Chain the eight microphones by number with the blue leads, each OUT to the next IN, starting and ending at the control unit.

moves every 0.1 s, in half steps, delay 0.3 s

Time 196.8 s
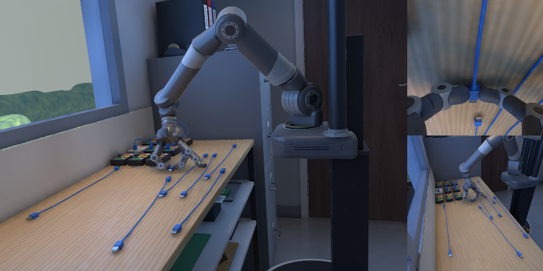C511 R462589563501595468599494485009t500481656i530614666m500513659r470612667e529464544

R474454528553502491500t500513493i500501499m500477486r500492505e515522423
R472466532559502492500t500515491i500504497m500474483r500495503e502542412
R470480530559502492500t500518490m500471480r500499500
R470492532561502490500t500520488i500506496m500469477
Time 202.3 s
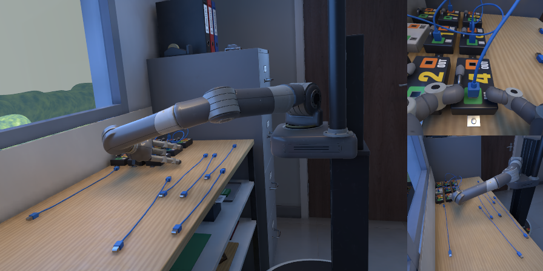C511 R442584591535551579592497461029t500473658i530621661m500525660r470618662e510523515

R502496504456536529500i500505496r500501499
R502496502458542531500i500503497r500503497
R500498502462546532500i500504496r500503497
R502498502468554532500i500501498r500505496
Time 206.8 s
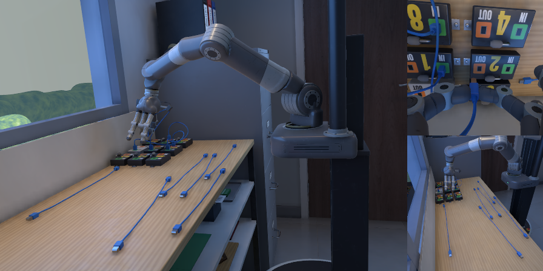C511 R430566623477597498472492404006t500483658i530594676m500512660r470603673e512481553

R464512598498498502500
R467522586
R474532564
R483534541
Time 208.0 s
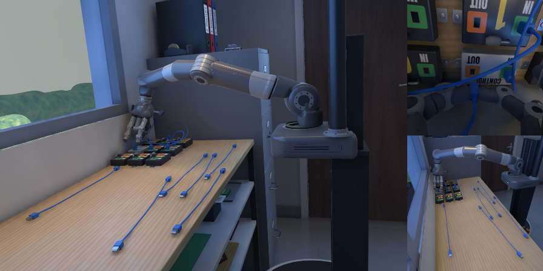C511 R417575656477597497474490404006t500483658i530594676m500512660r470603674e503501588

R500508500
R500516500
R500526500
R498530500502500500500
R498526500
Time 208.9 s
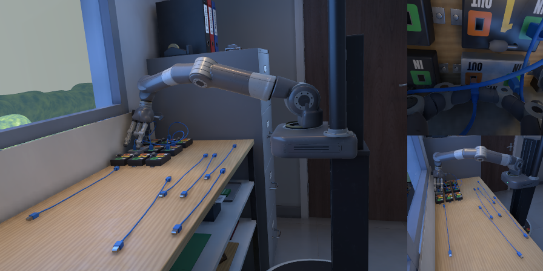C511 R417582656477597497474491404006t500483658i530594676m500513660r470603674e501504588

hold
hold
R500510500
R500514502
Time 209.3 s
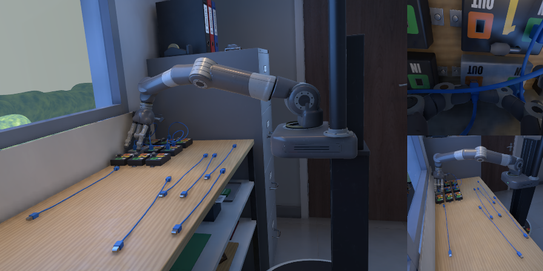C511 R417583656476597497474491404006t500483658i530594676m500513660r470603674e501504587

R500522502
R500528500498500500500
R500534500
R500536500498500498500
R500538500
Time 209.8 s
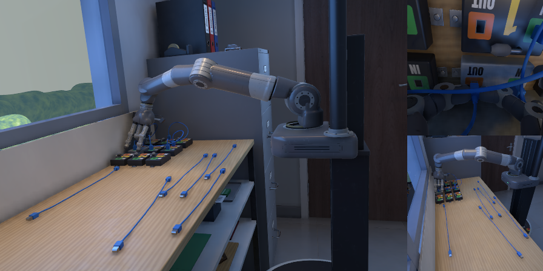C511 R417585656476597496474490404006t500484657i530596675m500513660r470603674e501505588

R500538500
R500538500
hold
hold
R500524500t500520487i500499501m500466475r500503498
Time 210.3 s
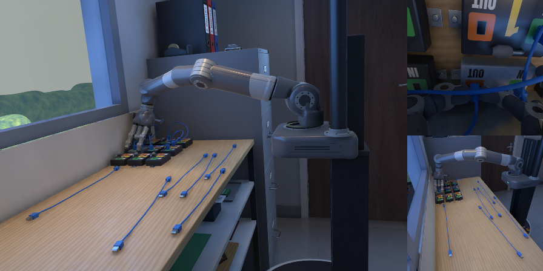C511 R417585656475597496474490404006t500484657i530597674m500514659r470603674e501505588

R500512500t500507495i500507497m500484489r500513491
R500508500t500491501i500515492m500507498r500520485
R500506500t500485501i500524485m500516501r500518487
R500498502t500483502i500519487m500519502
R500486500t500488501i500512490m500517502r500505496
R500470496500498500500t500494501m500512501r500505495
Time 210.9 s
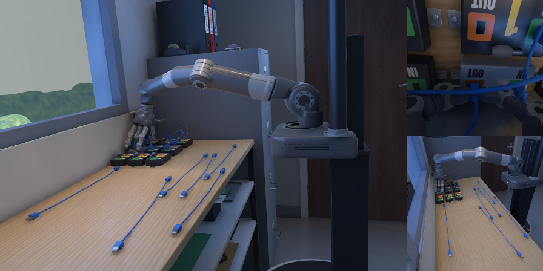C511 R417586656476597496474490404012t500480656i530608669m500516657r470613666e501505588

R500456494500494500500t500499500i500505496
R505442486500486500500t500501500i500505496m500504501
R509436477500476500500m500501501r500505496
R514440461500460502500m500496500
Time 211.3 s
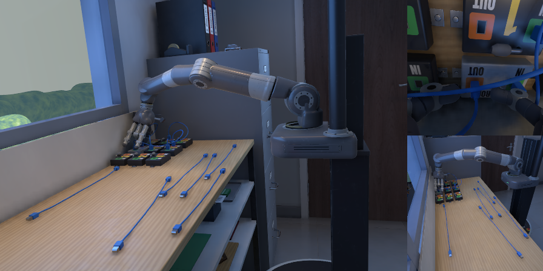C511 R417581656476597495475489404044t500467658i530620661m500534660r470621660e502502589

R521452447500442502500m500494500
R524468435500428502500
R529482426500420500500
R531494418500412500500
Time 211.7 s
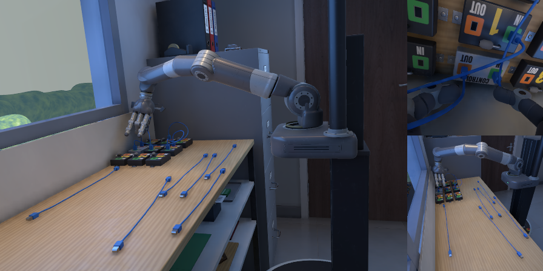C511 R420568649477597490500490401043t500468658i530625657m500534661r470623659e505493585

R531498418498408502500t500501500e504486468
R531500416498408502500
R531502416498408500500
R533502416498408500500m500499500
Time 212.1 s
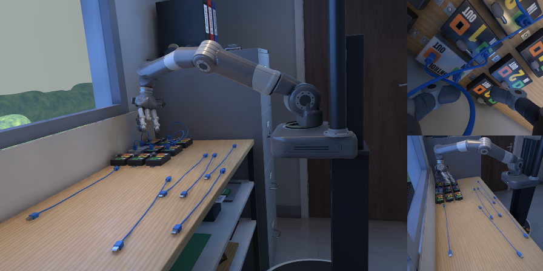C511 R427564629488597477567491426039t500468658i530625657m500530660r470624658e507487578

R533502418496408500500
R531500416496408500500
R529500416498408498500
R531500416498408498500
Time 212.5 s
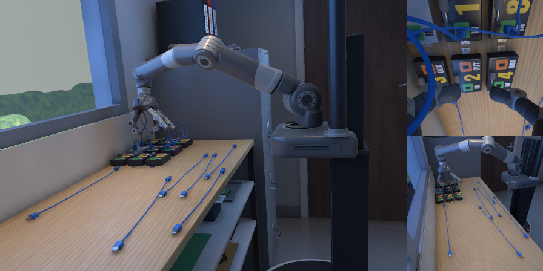C511 R433565613502596473598492479038t500468658i530625657m500530660r470624658e508484569

R531500418496408498500
R531500418496408498500
R531500416498408498500
R529500414498406498500
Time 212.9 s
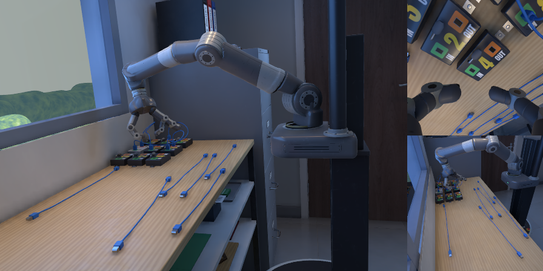C511 R440565594520596480587492549038t500468658i530625657m500530660r470624658e510482557

R529500414498406498500e535488416
R531500414498408496500
R531498414500408496500
R531498416500406498500
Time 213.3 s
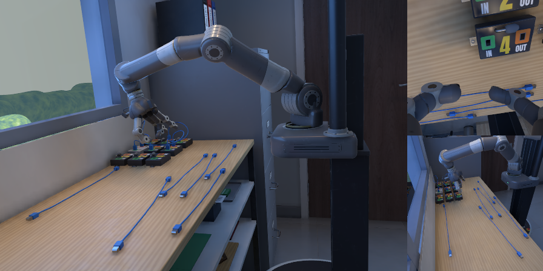C511 R447565576530595497533493594038t500468658i530625657m500529660r470624658e517478539

R531502414500406496500
R531512416500410496500
R529524420500414498500
R526546430502422498500
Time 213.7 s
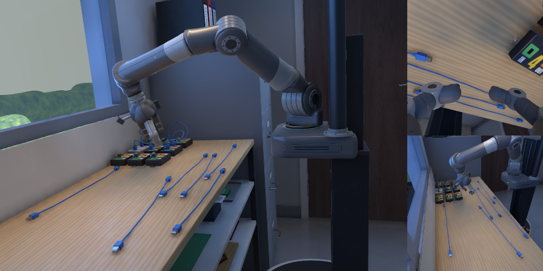C511 R454565555525594521454493588038t500468658i530625657m500529660r470624658e530473523

R522564437502434498500
R517572451500448498500
R512566467500462500500
R509546481500478500500
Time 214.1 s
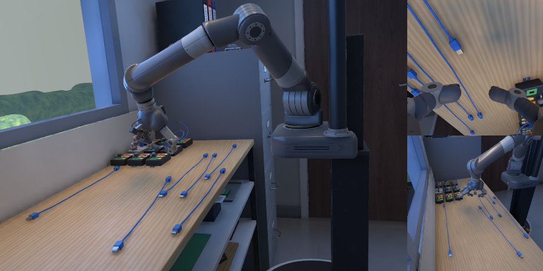C511 R459573540512594532414494551038t500468658i530625657m500529660r470624658e542470514

R505526490500492500500
R500512498
hold
hold
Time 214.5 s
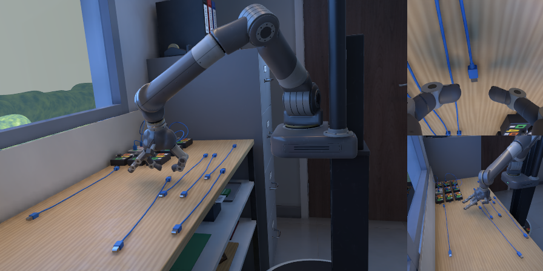C511 R461585534505594535404494528038t500468658i530625657m500529660r470624658e544472510

hold
R500508500500492502500t500505500m500495500r500501499
R500520498500484500500
R500528496500484500500m500495500
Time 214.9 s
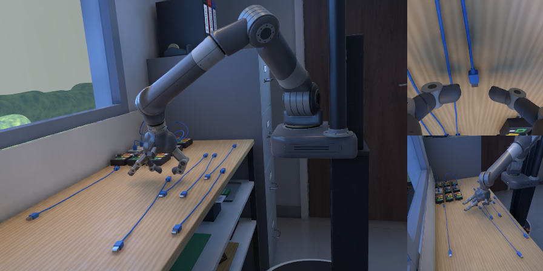C511 R461586534504594535404494528038t500468658i530625657m500529660r470624658e544472510

R498530498500486500500t500503500m500495500
R500524498500490500500t500503500m500495500
R500514500t500503500m500495500
R500506500t500503500m500495500
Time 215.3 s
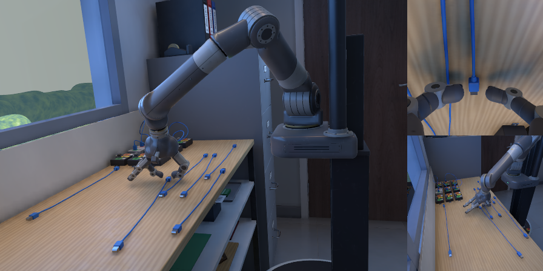C511 R461591533501594535402494517028t500473658i530625657m500524660r470623659e544473509

Rt500503500m500495500
Rt500504501m500495500
Rm500495500
Rt500504501m500495500
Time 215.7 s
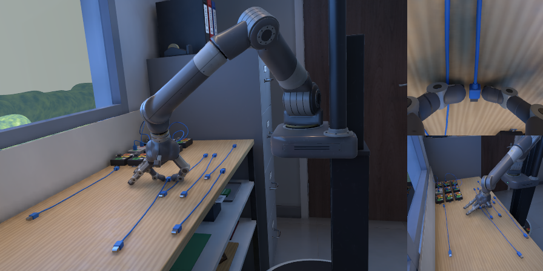C511 R461593533500594535401495515018t500476657i530625657m500517660r470623659e543473509

Rt500499500m500499499
Rt500508496i500498502m500486492r500499500
Rt500516491i500494505m500474482r500497503
Rt500522487i500492507m500467474r500494505
Rt500522488i500492506m500468475r500493505
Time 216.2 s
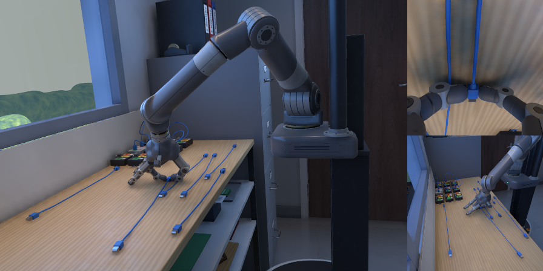C511 R461593533500594535401495515013t500478657i530625657m500514660r470623659e543473509

Ri500492506m500467475r500492506
R500500500i500492506r500492506
R502494500t500522487i500492506r500492505
R502486502500504498500i500492506m500466474r500496503
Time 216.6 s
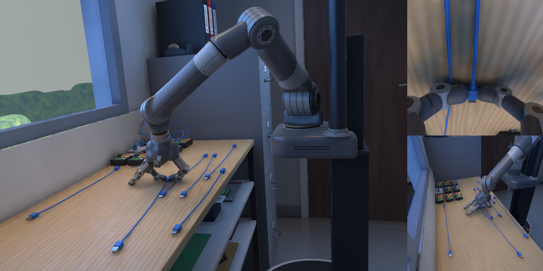C511 R461593533499594535401494515009t500480656i530621660m500512659r470614666e544473509

R500476506498514500500i500492506r500498501e500498504
R495472512494528500500t500520488i500492505m500468476r500497502e491498509
R493472520492548501500t500517491i500492505m500472481r500497502
R490474529490566503500t500514493i500492505m500476486r500499500
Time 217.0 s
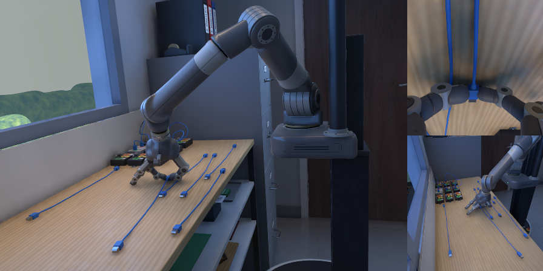C511 R461591533500594535402494518009t500480657i530614666m500512660r470607671e544473509

R488478533488578505500i500492505m500476485r500503498
R488482537487586509500t500517491i500492505m500473482r500503498
R488484537489588511500t500519489i500494503m500470478r500499500
R490484537491588511500t500521487i500497501m500467475r500499500
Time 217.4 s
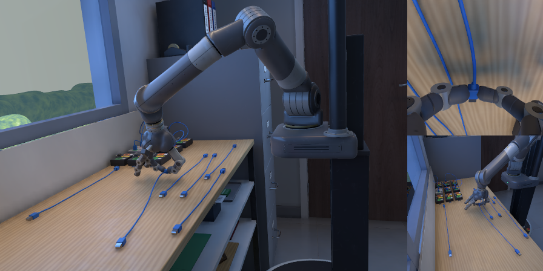C511 R459584539512596524423494563009t500480657i530603673m500512660r470603673e539472514

R488482535495588514500t500522486m500465473r500499501
R488482535497586516500i500498500r500497501
R490482535499586516500i500497501r500498501
R490484535501588516500r500501499e506498496
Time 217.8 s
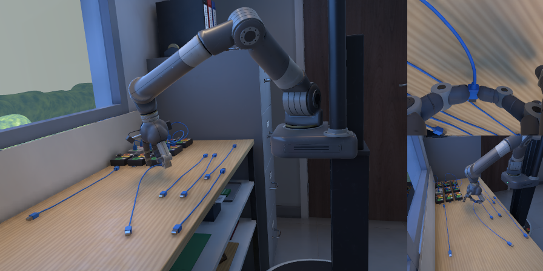C511 R457581546514599510472494596009t500480657i530597675m500513660r470603673e535471520

R488484535505588514500r500498501
R488484533509586513500
R488484535511584515500
R488486535515578515500
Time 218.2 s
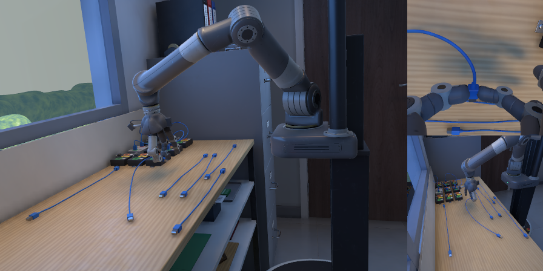C511 R454577554505600504547495588009t500480657i530595676m500513660r470602673e536470520

R488490537525568516500
R486496539535556518500
R483498541543542519500
R483500545549534517500
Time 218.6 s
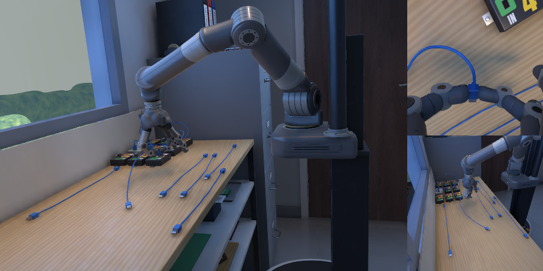C511 R451574563499599515589494545009t500480657i530594676m500513660r470599675e537474513

R483500545553532513500
R483502545556532509500
R481502545556532506500
R481504547556532502500
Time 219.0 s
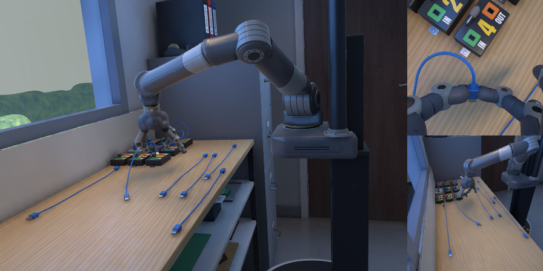C511 R448574572496590544598496518009t500480657i530594676m500513660r470599675e537492498

R483504547554532497500
R483504547552530495500
R485506541545526493500
R490510531534520494500
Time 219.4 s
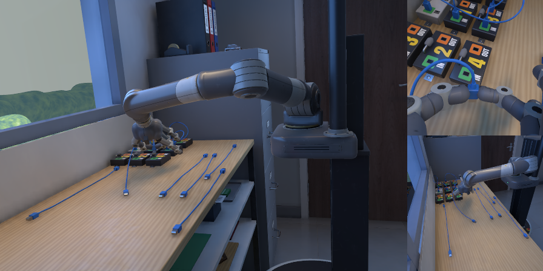C511 R445573582509564576600496491009t500480657i530594676m500513660r470599675e528520495

R495508522522512495500
R497506512512506497500t500521488i500499500m500467476r500498500
Rt500517491i500495502m500471481r500496502
Rt500514493i500492503m500476485r500493503
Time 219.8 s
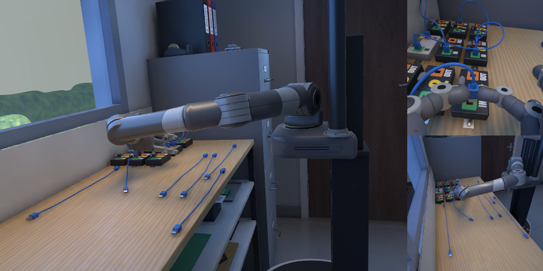C511 R442574591526538589596497472009t500480657i530594676m500513660r470599675e518536503

Rt500511495i500495502m500480489r500494503
R500500500500502500500i500501500m500481489r500497501
Ri500504499
hold
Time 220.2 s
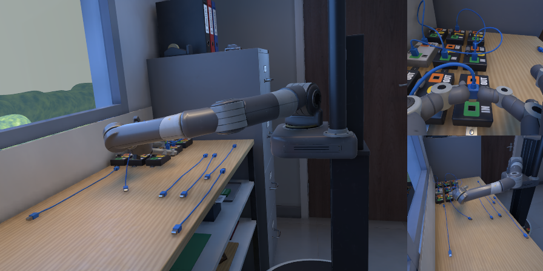C511 R442574591528534589596497471009t500480657i530589678m500513660r470594677e517537504

Ri500503499r500502499
R502502500
R502510500
R500518500498502502500
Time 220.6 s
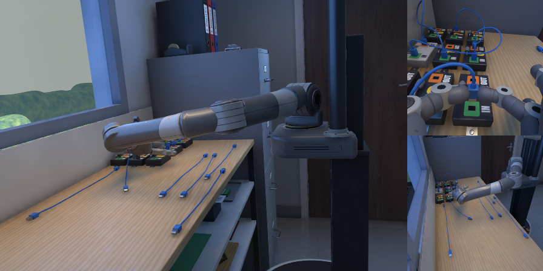C511 R442574591529534589595497470009t500480658i530592678m500513661r470592678e516537505

R500526502
R500528502
R500524500
R500520500
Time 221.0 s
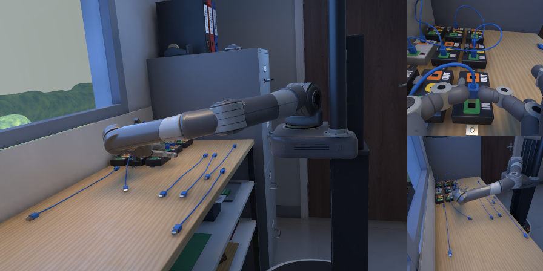C511 R442579592530535589595498469009t500480658i530593677m500513661r470593677e516538505

R500516500
R500514500t500512494i500501499m500479488r500501499
R500512502t500515492m500476484
Rt500517491m500473482
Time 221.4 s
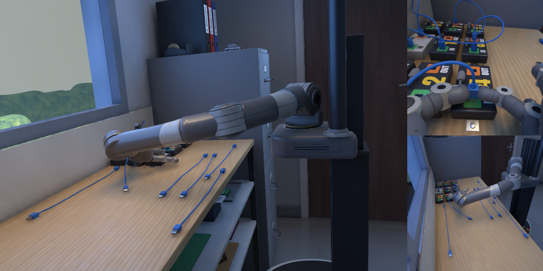C511 R442582591530535589595498469009t500480658i530593677m500513661r470593677e516541506

Rt500519489m500470479
R500508502t500521488m500467476
Rt500522486m500465473
hold
R500500500
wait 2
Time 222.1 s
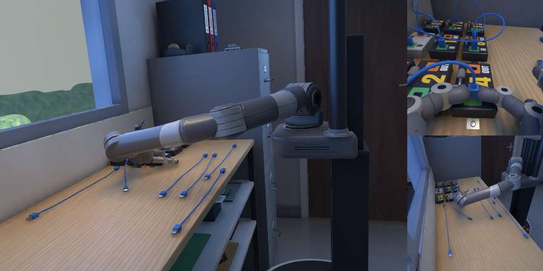C511 R442583591530535589595498469009t500481657i530594676m500513660r470594676e515541506

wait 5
R500504502t500516491m500473482
R502508502498500502500t500505498m500491496
R502508502496500502500t500499500m500500501
Rt500498500m500502500
R500508502496500500500t500497500m500503500
